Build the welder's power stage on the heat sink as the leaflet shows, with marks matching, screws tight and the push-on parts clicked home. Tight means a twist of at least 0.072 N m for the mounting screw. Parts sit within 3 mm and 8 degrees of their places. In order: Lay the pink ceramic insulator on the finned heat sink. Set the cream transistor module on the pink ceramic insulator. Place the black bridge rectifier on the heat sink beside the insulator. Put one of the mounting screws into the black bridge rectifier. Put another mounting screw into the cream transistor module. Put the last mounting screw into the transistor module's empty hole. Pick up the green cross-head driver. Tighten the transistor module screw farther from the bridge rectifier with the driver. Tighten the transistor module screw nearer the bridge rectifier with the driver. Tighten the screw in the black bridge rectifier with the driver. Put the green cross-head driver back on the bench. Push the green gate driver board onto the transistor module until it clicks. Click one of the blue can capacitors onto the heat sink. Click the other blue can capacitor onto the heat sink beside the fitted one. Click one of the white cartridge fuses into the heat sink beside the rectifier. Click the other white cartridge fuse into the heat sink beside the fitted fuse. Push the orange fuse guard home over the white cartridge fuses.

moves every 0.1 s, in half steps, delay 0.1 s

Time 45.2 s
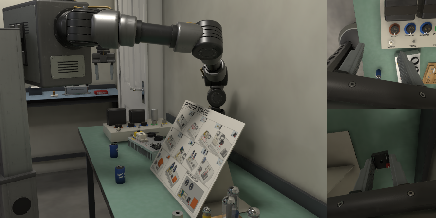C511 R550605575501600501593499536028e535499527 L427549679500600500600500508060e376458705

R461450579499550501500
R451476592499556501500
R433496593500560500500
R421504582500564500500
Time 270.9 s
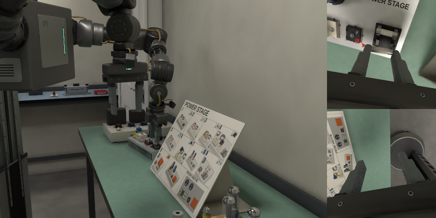C511 R475549474500600500412500453060e446459424 L490606600491598516544518412037e491503639

hold
hold
hold
hold
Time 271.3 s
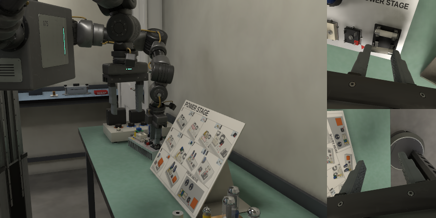C511 R475549474500600500412500453060e446459424 L490606600491598515544517412037e491504639

L498502500
L498504500
L498506500
L500506500
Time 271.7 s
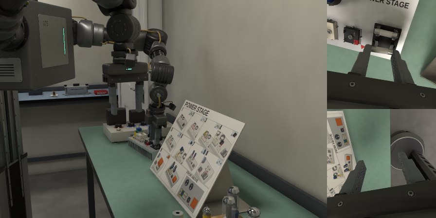C511 R475549474500600500412500453060e446459424 L490606600491598515544517412037e491504639

L500508500
L500508500
L500508500
L500506498
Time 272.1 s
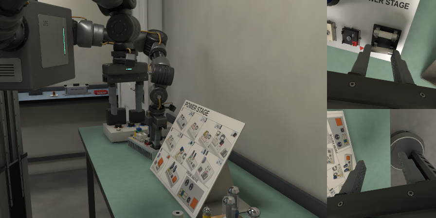C511 R475549474500600500412500453060e446459424 L490608600491598515544517412037e491505639

L500504498
L500502496500500498500
L502502496496500496500
L500502496490500496500
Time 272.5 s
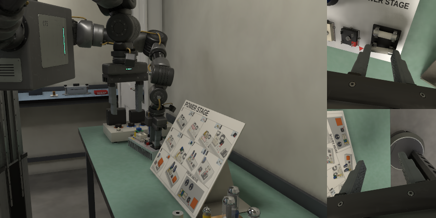C511 R475549474500600500412500453060e446459424 L490608600493599515544517412037e491506638

L500504498486500494500
L500504498482500492500
L500508498482500490500
L498510498484500492500
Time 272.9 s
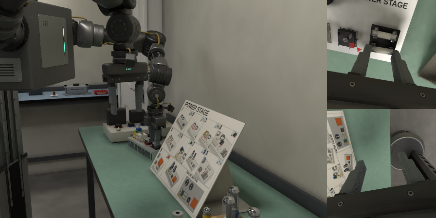C511 R475549474500600500412500453060e446459424 L490609600498600505544505411037e488506647

L498514500488498494500
L498518500
L498516500
L498514500
